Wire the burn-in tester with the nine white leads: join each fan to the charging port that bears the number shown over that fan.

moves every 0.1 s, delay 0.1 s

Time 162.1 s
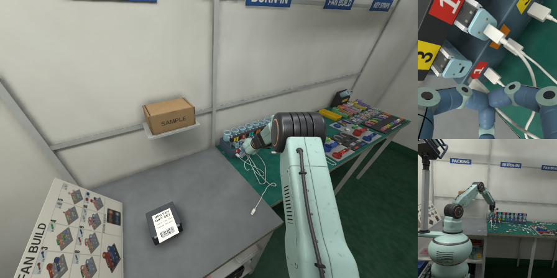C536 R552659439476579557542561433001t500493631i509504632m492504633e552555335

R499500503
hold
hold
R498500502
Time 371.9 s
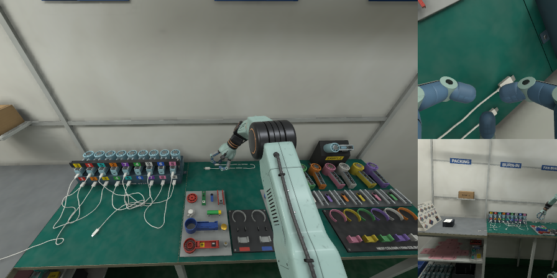C536 R513663415451587498456477587029t500478632i520511632m481511632e541565340

R496505508
hold
hold
hold
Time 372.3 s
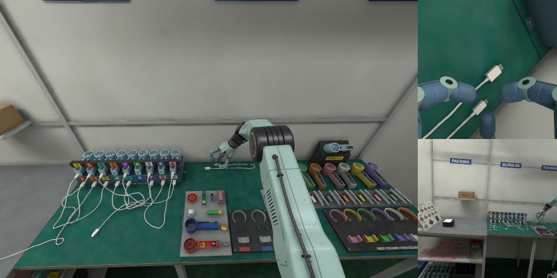C536 R511664420447585502461473588029t500478632i520511632m481511632e542570342

hold
R497504501t500503499i497498499m503498499
R494509503t500511495i487492492m513492492
R490515505500501500500t500504499i495497498m505497498
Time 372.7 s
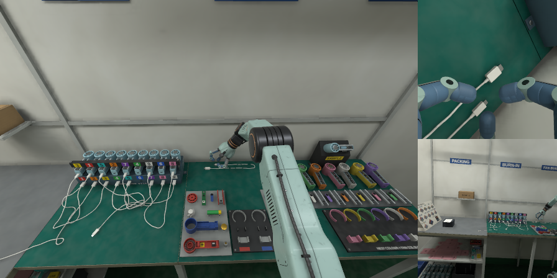C536 R510665421447585502461473588026t500479632i518510632m482510632e542570343

R488519507t500511494i486492491m514492491
R486523507500501499500t500499501i500500502m500500502
R485524507t500496503i505503505m495503505
R487523506501501500500
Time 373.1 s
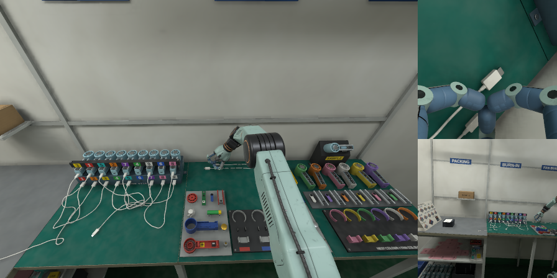C536 R505674423448585502461474588005t500487629i509505627m492504627e539578345

R492520504
R496514501t500499501
R498510500
R499507500
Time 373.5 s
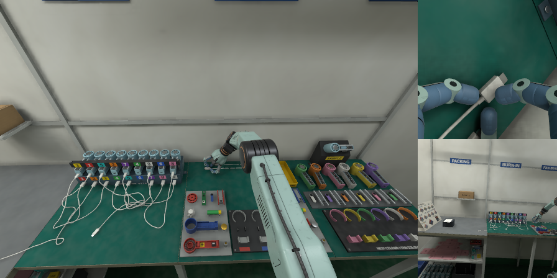C536 R502681425447585503462473588019t500482633i516509633m487510632e537585347

Rm496498501
hold
Rm495498502
Rm494498502
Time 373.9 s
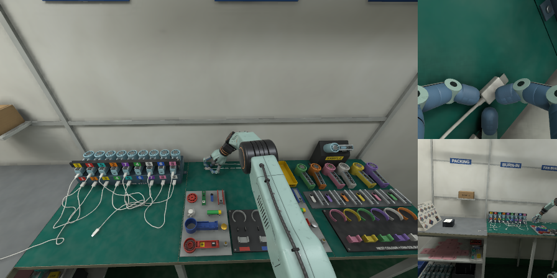C536 R502681425448585503462473588019t500482632i516509633m487510632e537585347

hold
Rt500500501m493497501
hold
R500503500m493497502
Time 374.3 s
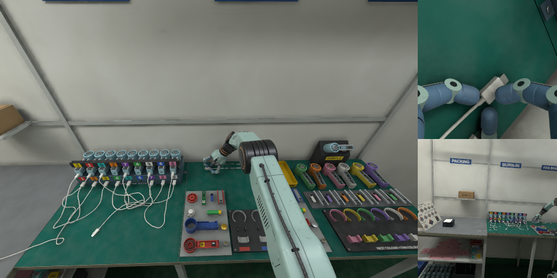C536 R502681425448585503462473588019t500482632i516509633m487510632e537585347

R500501500t500502501i498499500m496496502
Rt500505500i495498500m501496501
R501501500t500505500m503497500
Rt500505500i495497500m504497500
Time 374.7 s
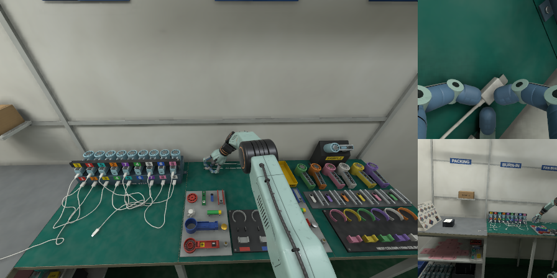C536 R501681425448585503462473588015t500485633i513508633m487508633e537585347

Rt500504500i495497500m504497500
Rt500505500i495497500m504497500
Rt500505500i495497500m504497500
Rt500502498i498498498m502498498
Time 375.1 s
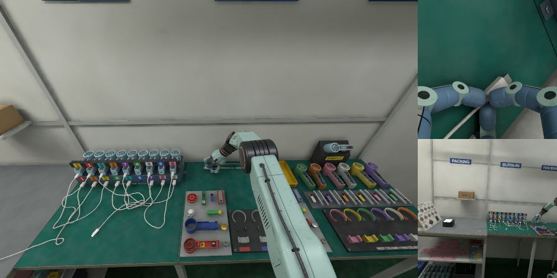C536 R502681425447585503462473589006t500489634i509505633m490506634e537585347

Rt500503496i496497496m505496495
Ri497498496
Rt500504498i495497497m507496496
R500499500t500505498i495498498m506496496
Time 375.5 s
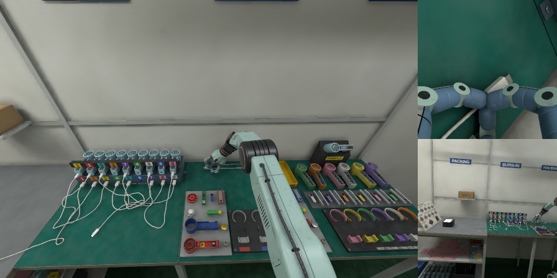C536 R502682425447585503462473589001t500490632i506503630m492505632e537585347

R500498500i495497498
R503497500
R506495500t500505497i495497497m506496495
R509490500
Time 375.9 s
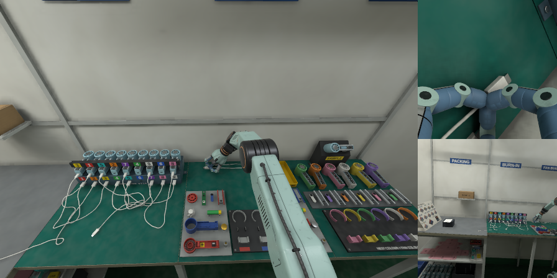C536 R503681425447585503462473589000t500491633i505503631m492505633e538585347

R511484499
R510483499
R507486499
R504492500
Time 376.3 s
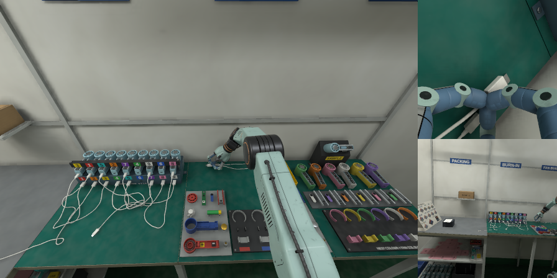C536 R507674425447585504462473589000t500491633i505503631m492505633e540580346

hold
hold
hold
hold
R501493499500501500500
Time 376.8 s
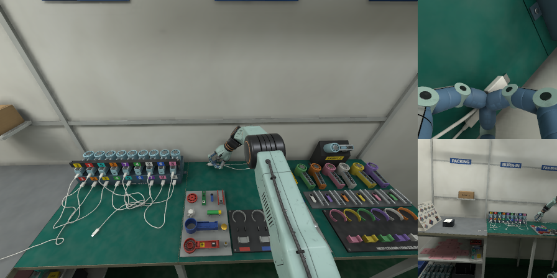C536 R507673425447585503462473589000t500491633i505503631m492505633e540578345

R502484498501502501500
R503475496502503501500
R505467495503504502500
R507457495505505502500
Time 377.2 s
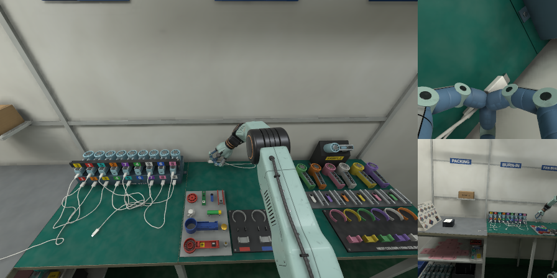C536 R508665423447584507466471589000t500491633i505503631m492505633e541572343

R509450494507507502500
R511443494509510503500
R512440495510512503500
R513439497511514502500
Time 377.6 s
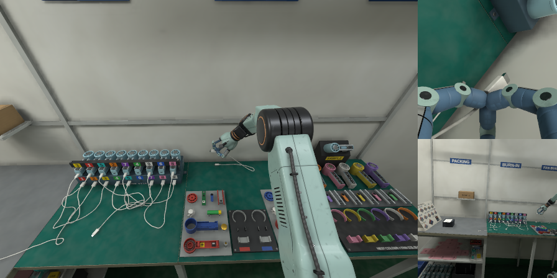C536 R512642422445580524479459589000t500491633i505503631m492505633e542551333

R514438498512515502500
R513438499514515502500
R511438500515516502500
R508437500515516502500
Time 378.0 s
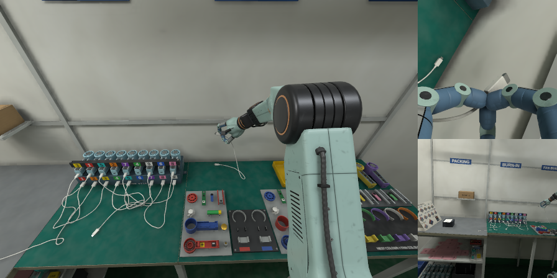C536 R519614422452571551500441581000t500491633i505503631m492505633e543532315

R504437500515515502500
R500436501515515503500
R495437500515515504500
R488438499514515505500
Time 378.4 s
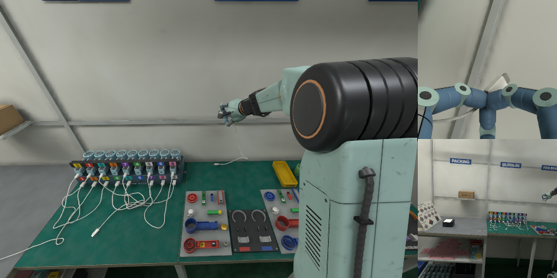C536 R520586423464555575519425564000t500491633i505503631m492505633e540520296

R482440497513515506500
R474442494511515507500
R470447492510513508500
R475462494507508507500
